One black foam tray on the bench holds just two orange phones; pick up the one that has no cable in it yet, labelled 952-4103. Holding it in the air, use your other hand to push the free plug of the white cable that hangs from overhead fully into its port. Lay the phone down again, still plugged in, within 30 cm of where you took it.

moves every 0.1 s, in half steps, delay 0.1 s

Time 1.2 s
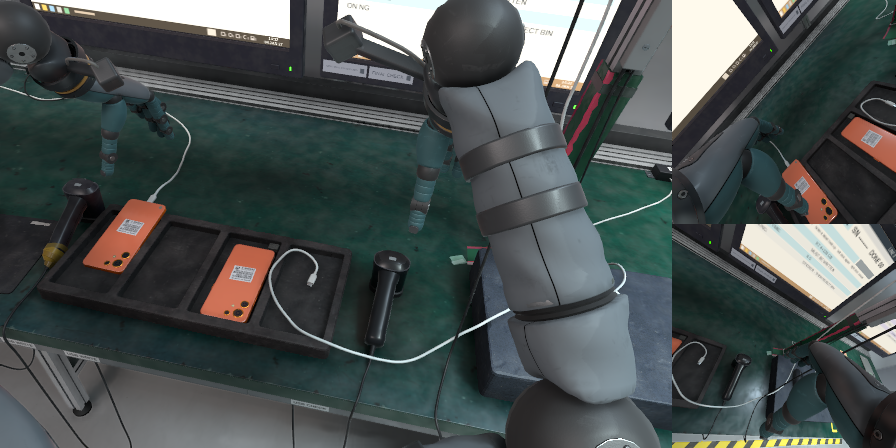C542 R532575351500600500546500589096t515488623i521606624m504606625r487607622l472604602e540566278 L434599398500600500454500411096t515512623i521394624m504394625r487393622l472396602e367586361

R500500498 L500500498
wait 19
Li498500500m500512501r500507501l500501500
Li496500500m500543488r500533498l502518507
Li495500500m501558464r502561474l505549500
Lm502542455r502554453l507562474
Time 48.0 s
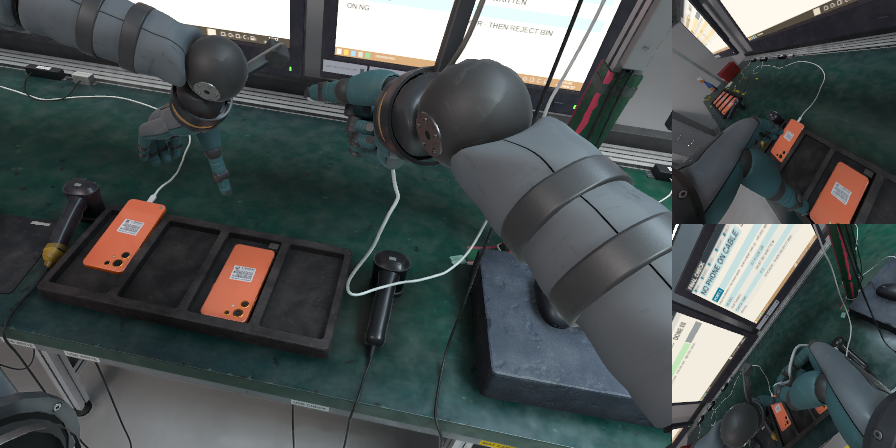C542 R501552357423525559563548561000t516539624i517556625m506545563r490543556l478542551e544542251 L458598386505600507577501436096t515512623i521395624m504394625r488393622l472396602e411532361

R487500497507488494500 L524568497505470495500e550558503
L524566497505470493500
R494498499 L524568499506470492500
L524566499507470494500
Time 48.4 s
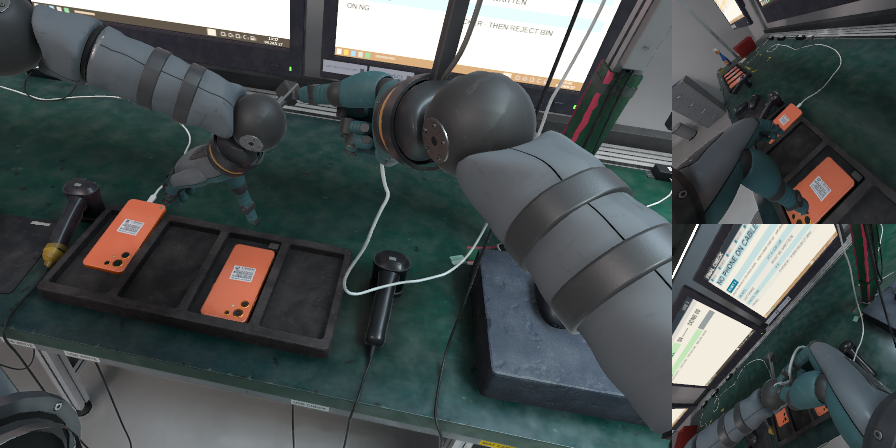C542 R498552356418525552558541571000t516539624i517556625m506545563r490543556l478542551e544543251 L465615386506599514591500459096t515512623i521395624m504394625r488393622l472396602e422544361

L522566497505472495500
L516564496505478495500
L512562497503484497500
L506558499502490498500e519558485
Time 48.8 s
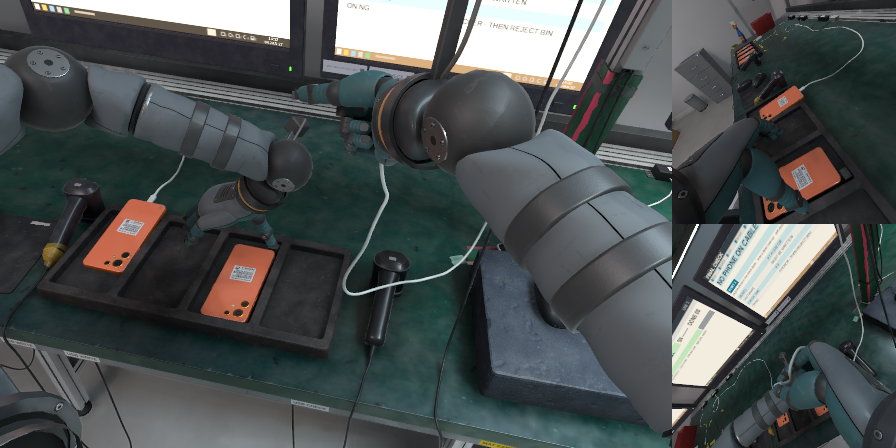C542 R498552356418526552558541570000t516539624i517556625m506545563r490543556l478542551e544543251 L470630386506598519597498477096t515512623i521395624m504394625r488393622l472396602e431557358

L500554500e508560490
L498542498e504548491
L498528498e502532491
Rt500510497 L496512499
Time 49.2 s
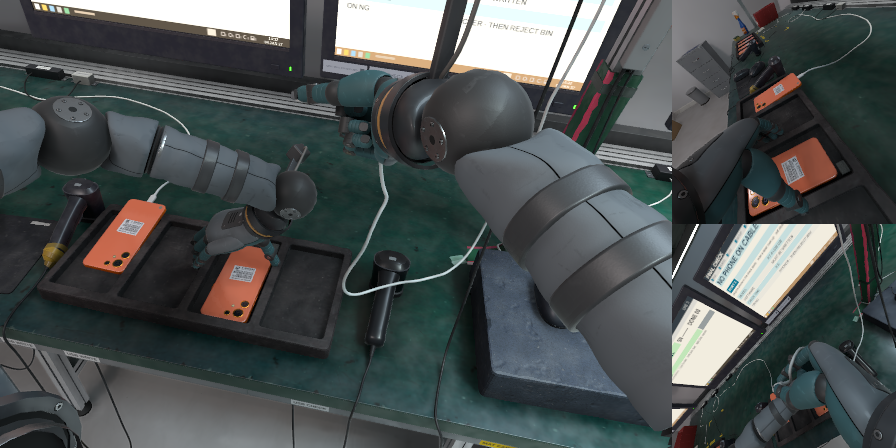C542 R498552356418526552558541571000t516539624i517556625m506545563r490543556l478542551e544543251 L471641386506598519598498480096t515512623i521395624m504394625r488393622l472396602e434568356

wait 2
L498498498
hold
R496500499
R494500499
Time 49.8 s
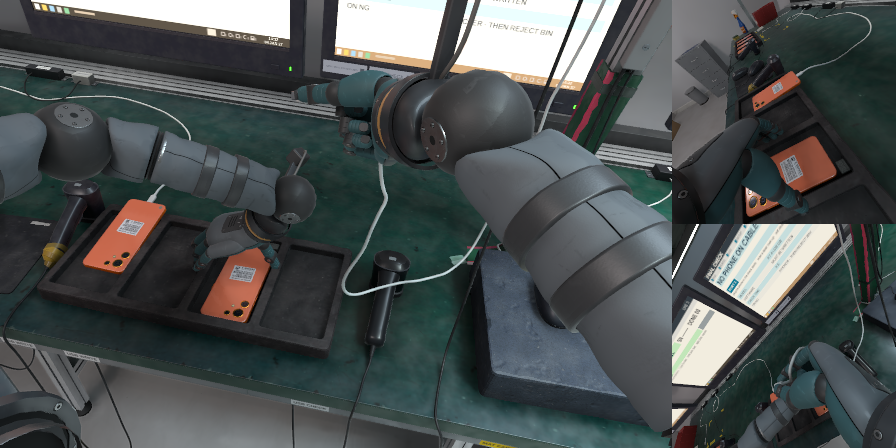C542 R498552356418526552558541570000t516540624i517556626m506545563r490543556l478542551e544543251 L471642386506598520598498480096t515512623i521395624m504394625r488393622l472396602e434570356

hold
hold
hold
hold
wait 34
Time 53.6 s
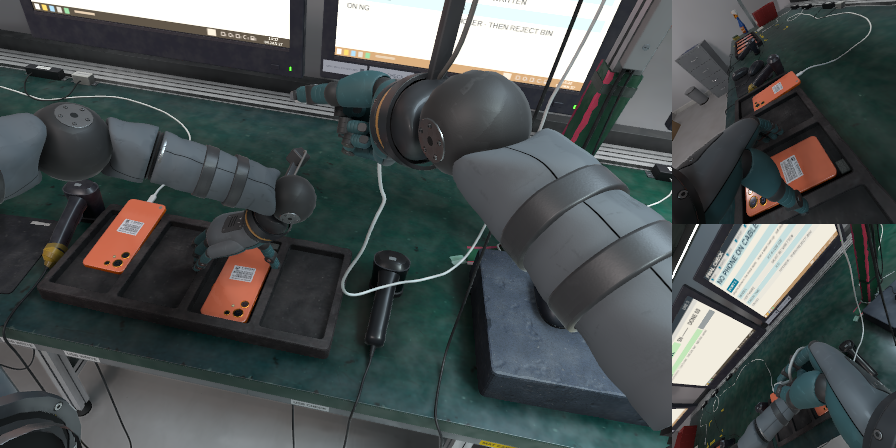C542 R498552356418526552558541570000t516540624i517556626m506545563r490543556l478542551e544543251 L471642386506598519598498480096t515512623i521395624m504394625r488393622l472396602e434570356

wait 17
Lt499505498i501504501m500494499r499495498l499498499
Lt499511495r498495498l497499499
Lt499511495i500504501m501494499r498495498
Lt499508497i500503501m501494499r498495498l497499499
Lt501508496i500503500m500494498r499495498l498498498
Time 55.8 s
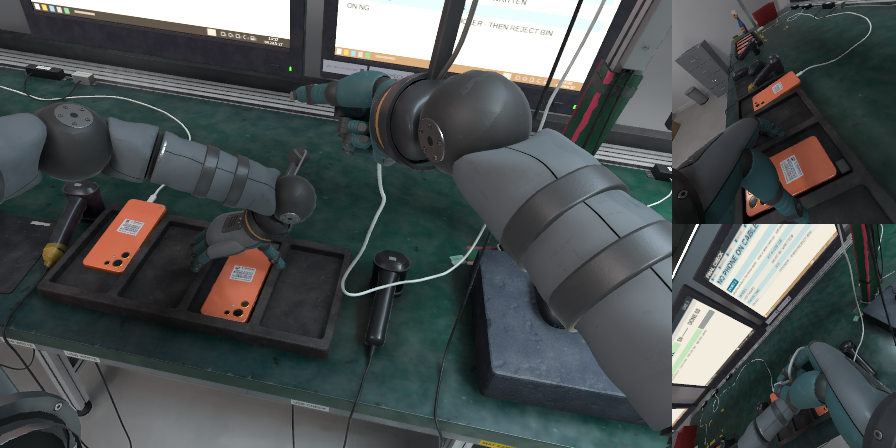C542 R498552356418526552558541570000t516540624i517556626m506545563r490543556l478542551e544543251 L471642386506598519598498480096t514523619i521399625m504387624r486388619l469395601e434570356

Lt500506496i500502500m500494498r499495498l498497498
Lt499505497i500501500m500494498r499495498l498496498
Lt498503498i500503500m500494498r499495497l498496497
Lt501501500m500494498r500495497
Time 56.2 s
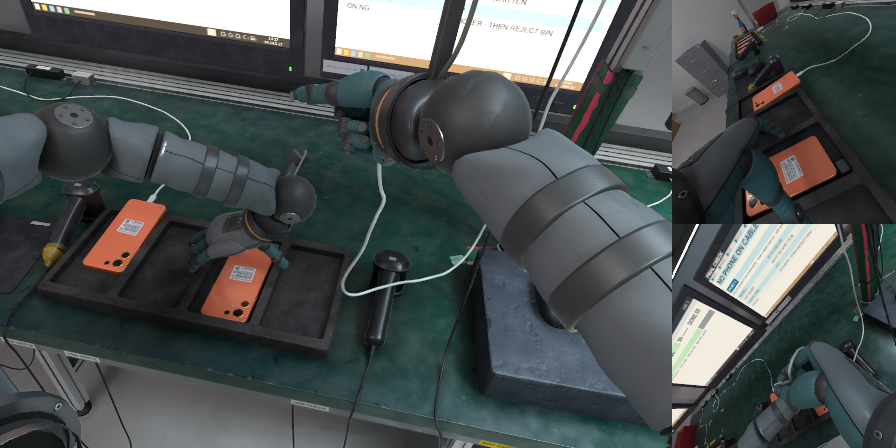C542 R498552356418526552558541570000t516540624i517556626m506545563r490543556l478542551e544543251 L471642386506598519598498480096t514528615i521402625m504379622r484381617l466390599e434570356

Lt500501500m500495498r500495497l500498499
Lt500501499i500503500m500495497r500495497l500498499
Lt499504497i500503500m500495497r500495497
L496500499t499505497m500485491r499484488l498495495
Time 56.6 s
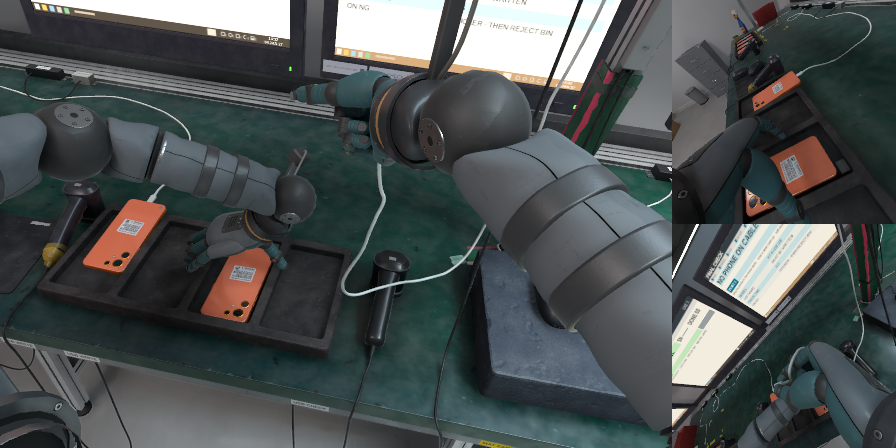C542 R498552356418526552558541570000t516540624i517556626m506545563r490543556l478542551e544543251 L471642386506598519598498480096t514527616i521406625m504372619r484375613l466389598e434570356

L498504498l498495496
L498510500m500489493r499489490l498495496
L498516502m500493495r499493494l498495495e506522490
L498520502m500494496l499495495e508528488
